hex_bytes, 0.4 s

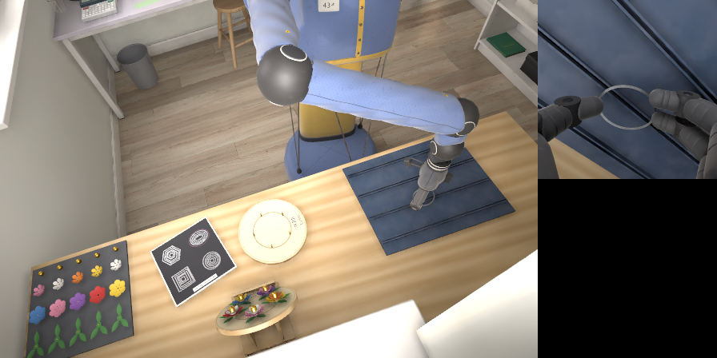R 360 1025 540, 0 100 0, 57 0 82, 52, tips 0 -38 163, 15 32 160, -15 40 167. Base. Camera 1848, -11 84 53, 99 13 0

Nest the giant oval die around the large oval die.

B085427C68057FB82DC27800800800800800800800800800800800800
